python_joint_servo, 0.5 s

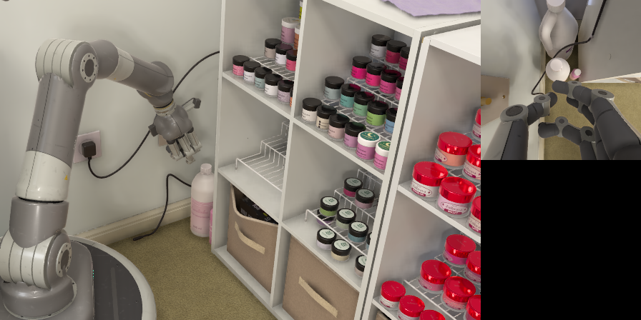R joints -67 27 -11 95 -22 47 124, 442 529 319, 33 16 -93, 33 -94 -5, 16, tips 0 -19 176, 30 -6 165, 0 21 178, -30 -23 136. Torso joints 33. Camera 202 -1035 1247, 22 83 -51, 97 -22 6
arm.servo_j([-1.177, 0.470, -0.190, 1.654, -0.389, 0.829, 2.157])
arm.gripper.move(0.016)
arm.move_thumb(0.000, -0.019, 0.176)
arm.move_index(0.030, -0.006, 0.165)
arm.move_middle(0.000, 0.021, 0.178)
arm.move_ring(-0.030, -0.023, 0.136)
torso.move(0.033)

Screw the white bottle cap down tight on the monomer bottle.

arm.servo_j([-1.172, 0.390, -0.161, 1.782, -0.423, 0.691, 2.047])
arm.move_index(0.030, -0.005, 0.166)
arm.move_ring(-0.030, -0.023, 0.137)
